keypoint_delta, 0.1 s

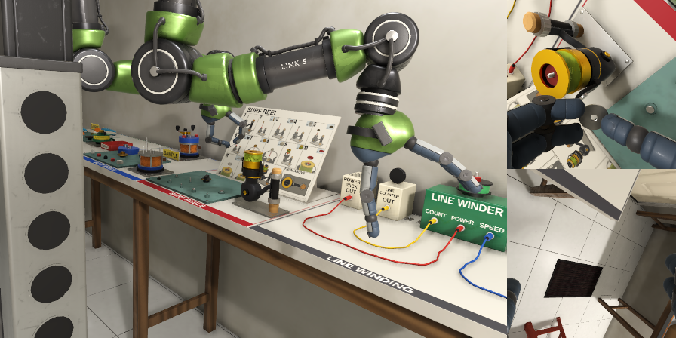R 250 153 539, 52 82 -24, 81 -56 -14, 126, tips 0 -75 146, 12 74 147, -12 74 147. L -47 176 1131, 50 86 -6, -86 50 10, 13, tips 0 16 129, 12 -14 130, -12 -14 130. Base. Camera 338, 1 21 98, 100 -7 0

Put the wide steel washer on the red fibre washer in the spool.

R500500500i500500500m500500500 L529485509498495466473508457t500497499i500502499m500502499 B500500500
